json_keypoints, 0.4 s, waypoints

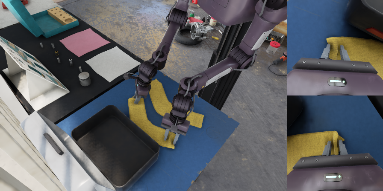R 476 23 16, 26 -7 -96, -27 -96 -1, 24. L 421 300 16, 20 18 -96, 67 -74 0, 32. Base. Camera 729 646 820, -28 -59 -75, -92 39 3
{"right": {"points": [445.8, 31.4, 131.6, 482.5, 44.5, 16.0, 470.5, 2.2, 15.7]}, "left": {"points": [397.2, 279.1, 132.1, 438.3, 280.9, 16.4, 403.5, 319.5, 16.3]}, "base": [0.0, 0.0, 0.000]}

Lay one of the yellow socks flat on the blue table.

{"right": {"points": [447.0, 31.1, 128.1, 480.0, 35.1, 12.0, 472.5, 8.7, 12.1]}, "left": {"points": [397.6, 277.6, 128.4, 431.5, 286.9, 12.5, 410.1, 310.8, 12.7]}, "base": [-0.3, -0.2, 0.000]}
